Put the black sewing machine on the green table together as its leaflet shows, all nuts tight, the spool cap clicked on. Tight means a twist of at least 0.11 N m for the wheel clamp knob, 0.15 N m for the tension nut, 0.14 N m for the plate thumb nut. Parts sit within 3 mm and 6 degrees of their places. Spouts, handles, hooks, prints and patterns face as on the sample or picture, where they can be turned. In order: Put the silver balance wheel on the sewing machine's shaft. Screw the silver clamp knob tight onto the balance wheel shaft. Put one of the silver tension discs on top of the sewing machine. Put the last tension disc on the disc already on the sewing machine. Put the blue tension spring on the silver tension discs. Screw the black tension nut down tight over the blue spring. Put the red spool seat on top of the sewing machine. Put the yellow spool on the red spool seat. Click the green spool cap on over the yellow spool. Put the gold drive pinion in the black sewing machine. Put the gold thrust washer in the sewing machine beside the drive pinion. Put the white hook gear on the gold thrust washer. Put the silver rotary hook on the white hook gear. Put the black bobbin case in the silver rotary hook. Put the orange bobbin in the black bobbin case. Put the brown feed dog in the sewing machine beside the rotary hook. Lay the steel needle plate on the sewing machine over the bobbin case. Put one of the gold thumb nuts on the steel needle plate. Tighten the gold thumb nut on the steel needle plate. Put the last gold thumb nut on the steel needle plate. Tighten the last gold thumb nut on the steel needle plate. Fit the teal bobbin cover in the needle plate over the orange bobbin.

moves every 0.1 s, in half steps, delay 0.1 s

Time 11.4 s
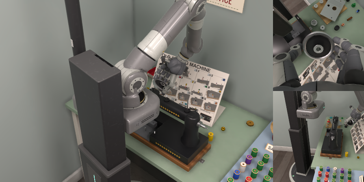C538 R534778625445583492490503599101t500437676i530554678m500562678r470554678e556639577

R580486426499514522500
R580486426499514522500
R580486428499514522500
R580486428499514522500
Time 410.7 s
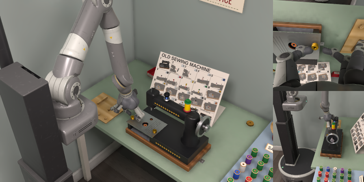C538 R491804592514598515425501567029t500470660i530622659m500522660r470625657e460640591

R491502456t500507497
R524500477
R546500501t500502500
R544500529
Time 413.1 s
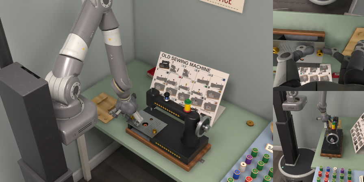C538 R491804585514598515425500566025t500475658i530622659m500523660r470625657e460642592

R533498550m500496499
R505502543m500492498
R474500524m500497499
R454498495
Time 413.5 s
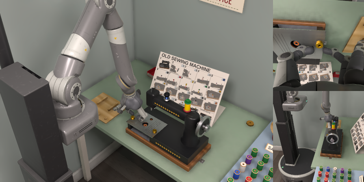C538 R494805594514598515425500566024t500475658i530622659m500522660r470625657e463641590

R456500471m500501500
R469502451
R491502456t500507497
R524502477
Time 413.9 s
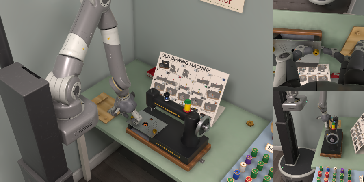C538 R488804587514598515425500566026t500473659i530622659m500523660r470625657e458641593

R544500501t500502499
R544500529
R533498550m500496499
R505500543m500492498
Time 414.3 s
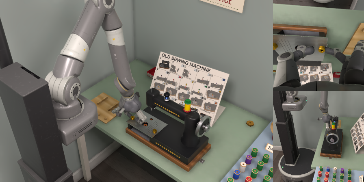C538 R495804590514598516425500566029t500476658i530622659m500528661r470625657e463641590

R474500524
R454498495t500499500m500499500
R456500471
R467502450t500503499
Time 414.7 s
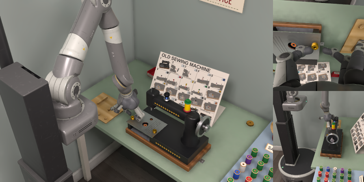C538 R491804593514598515425500566029t500470659i530622659m500522660r470625657e459641592

R491502456t500507498
R526500478
R546500503t500502499
R544500529
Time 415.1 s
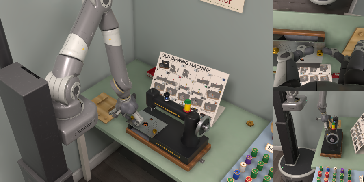C538 R491805586514598515425500566025t500475658i530622659m500523660r470625657e460642593

R532500541
R499502518m500492498
R473500494t500499501
R475498492m500499500
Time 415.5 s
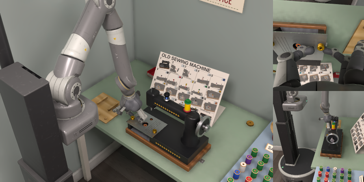C538 R494805590514598515425500566024t500476657i530622659m500523660r470625657e462641591

R490498496
hold
hold
hold
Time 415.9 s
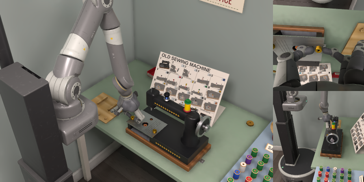C538 R492804589514598515425500566024t500475658i530622659m500522660r470625657e460641592

hold
hold
R507500521
R506500537
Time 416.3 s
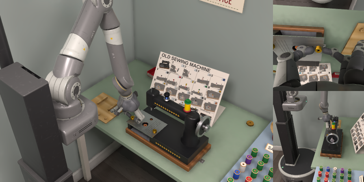C538 R492804590514598515425500566024t500475658i530622659m500522660r470625657e460641592

R484500512
R463500476e467504519
R467500454t500502499e475508518
R483502453t500507497
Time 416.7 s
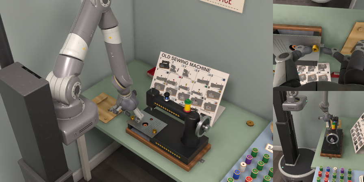C538 R489804590514598515425500566029t500470660i530622659m500522660r470625657e458641593

R518502473t500506497
R543500495t500502499
R543498523
R535498546
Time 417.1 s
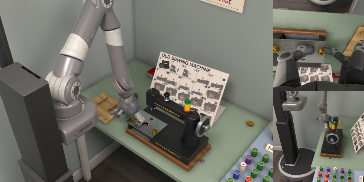C538 R492805586513598516425500566029t500476657i530622659m500528661r470625657e460642592

R513502545t500499500m500493497
R481500529m500496498
R457498501m500499499
R451500474
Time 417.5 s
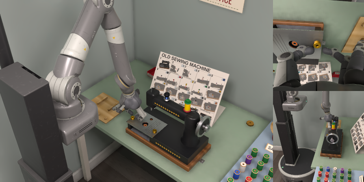C538 R493804594514598515425500566024t500475658i530622659m500522660r470625657e461641591

R467502454
R485502453t500507498m500500501
R518500473
R543500497
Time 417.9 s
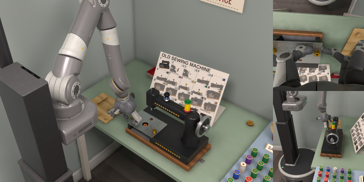C538 R488805586514598515425500566025t500474658i530622659m500522660r470625657e457642594

R545500523t500501500
R535498546t500499500m500498499
R513500545m500493497
R481500531
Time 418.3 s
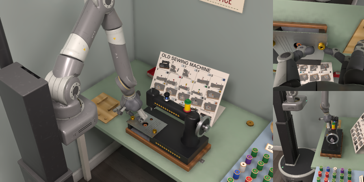C538 R496805592514598515425500566026t500475658i530622659m500524661r470625657e462642591

R457500501m500499500
R451500474
R467502454t500502499
R485500451t500508497
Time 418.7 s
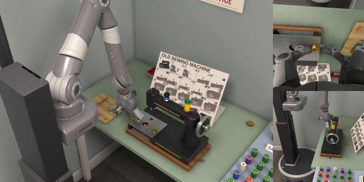C538 R489805590514598515425500566030t500469660i530622659m500523660r470625657e457641593

R518500473e514506498
R543502497t500502500e528502488
R545500525e529496484
R535498546
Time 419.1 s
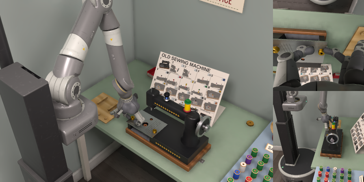C538 R492805586513598515425500566029t500476658i530622659m500528661r470625657e459643593

R513500545m500493498
R481500531m500496499
R457498501m500499500
R453500474
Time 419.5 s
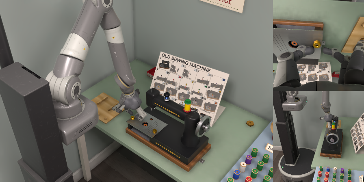C538 R493804594514598515425500566024t500475658i530622659m500522660r470625657e460641592

R467502454t500502499
R483502451
R516500472t500505498
R543500497t500502499
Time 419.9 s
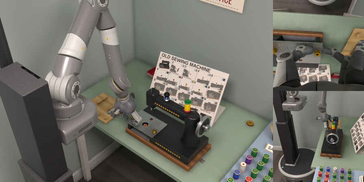C538 R488804586514598515425500566025t500474658i530623659m500522660r470625657e456643595

R545500523
R535500546
R511502546m500492498
R481500531
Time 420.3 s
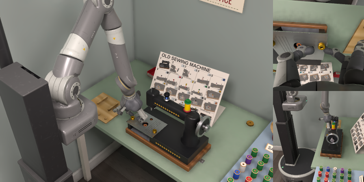C538 R496805592514598515425500566026t500476658i530623659m500524661r470625657e461642592

R459498502m500499499
R454498473
R465502452
R483502453
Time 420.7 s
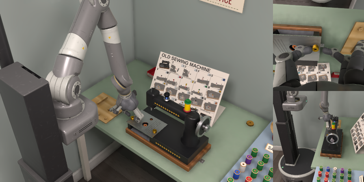C538 R489805590514598515425500566029t500470660i530623659m500522660r470625657e456642594

R518500473t500505498
R543500497t500501499e528502488
R545500523
R537500546m500496500
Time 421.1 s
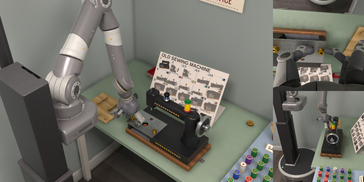C538 R493804586513598516425500566030t500476657i530623659m500529661r470625657e459643594

R511502544t500500501m500492499
R479500529m500495499
R457498501m500499499
R453498476m500501500
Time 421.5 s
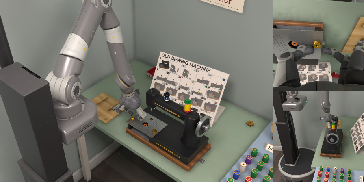C538 R492805594514598515425500566023t500475658i530623659m500522660r470625657e459642593

R466502456m500501500
R483502453t500507497
R518500473t500506497
R545500495t500502499
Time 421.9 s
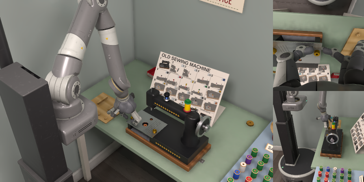C538 R488805586514598515425500566024t500475658i530623659m500522660r470625657e455643595

R545500523
R536500542t500499500
R506500523m500492498
R474500496
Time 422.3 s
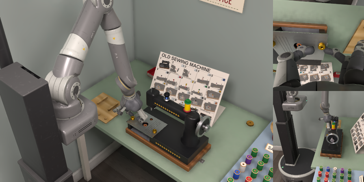C538 R496805591514598515425500566026t500476658i530623659m500525661r470625657e461642592

R473498490m500499500
hold
hold
hold
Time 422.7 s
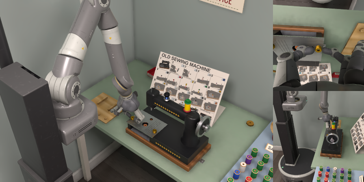C538 R492805590514598515425500566024t500475658i530623659m500522660r470625657e457642594

Rt500504500i500502498m500496500
Rm500495500
Rt500504500m500495500
R500500500t500499500m500499499
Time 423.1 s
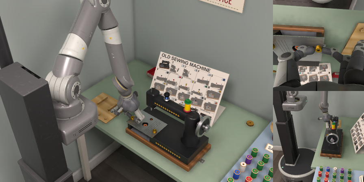C538 R492805590514598515425500566019t500478658i530622659m500520661r470625657e457642594

Rt500505497i500501499m500490494r500497503
Rt500511493i500497502m500480488r500493506
Rt500516491i500494505m500474484r500493506
Ri500493505m500476485r500492506
Rt500516492i500495504m500475485r500492506
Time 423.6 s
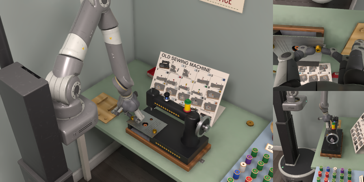C538 R492805590514598515425500566015t500479656i530616665m500518659r470619662e457643594

Rt500515492i500496503r500492506
Rr500492505
Ri500499500r500492505
R500498500500502500500r500492505
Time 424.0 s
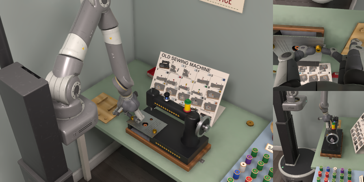C538 R492805590514598515425500566015t500480657i530609670m500518659r470610669e457643594

R500498500500516500500i500499500r500492505
R500500500500530500500i500495503r500493503
R500498500500536500500i500493504r500496502
R500498500500536500500r500497501
